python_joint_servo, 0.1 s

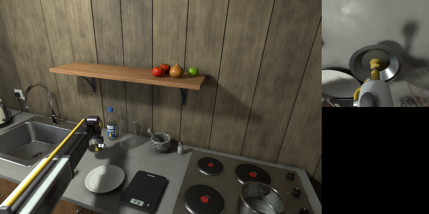R joints -65 86 181 87 0 -86 96, 361 679 43, 0 0 -100, 52 86 0, 0. Torso joints 704. Camera 265 -372 761, 41 82 -40, 90 -44 2
arm.servo_j([-1.142, 1.501, 0.181, 0.087, -0.002, -1.498, 1.683])
arm.gripper.move(0.000)
torso.move(0.704)

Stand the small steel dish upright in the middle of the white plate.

arm.servo_j([-1.102, 1.501, 0.157, 0.065, -0.003, -1.500, 1.644])
